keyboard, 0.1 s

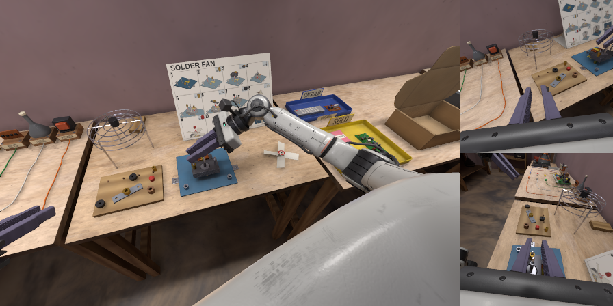R -124 453 401, -80 57 -17, -21 0 98, 24. L -440 419 190, 3 57 82, 100 0 -4, 24. Base. Head -30 48. Camera 565, 0 74 67, 100 0 0

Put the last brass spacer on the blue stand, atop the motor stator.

R> a20 r8 w1 e1 l1
